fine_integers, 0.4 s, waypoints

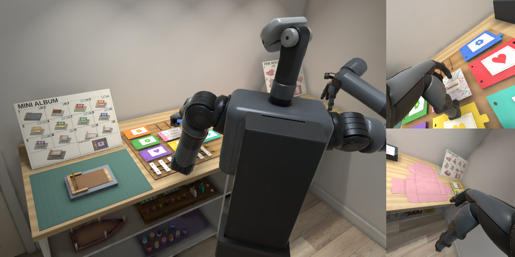R 538 -282 338, 0 0 -100, 100 0 0, 96, tips 17 -13 122, 29 106 123, 6 107 125, -18 107 121. L 540 409 51, -1 -1 -100, -58 -81 2, 38, tips 17 -9 115, 27 -83 116, 6 -44 75, -13 -40 67. Base. Camera -700 115 847, 84 15 -52, 21 -97 7
53793,-28163,33828,-22215,-22206,-9,9600,1683,-1269,12194,2906,10595,12350,560,10699,12462,-1797,10678,12108,53977,40915,5086,29779,-9604,-154,3753,1729,-943,11450,2711,-8312,11606,560,-4381,7518,-1311,-4028,6679,0,0,0

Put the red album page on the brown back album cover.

53801,-28188,33820,-22207,-22201,-10,9600,1682,-1267,12195,2905,10594,12350,560,10698,12462,-1797,10676,12109,65364,34188,3669,29919,-8977,-42,3787,1737,-988,11415,2695,-8265,11566,560,-4372,7554,-1311,-4017,6730,0,0,2
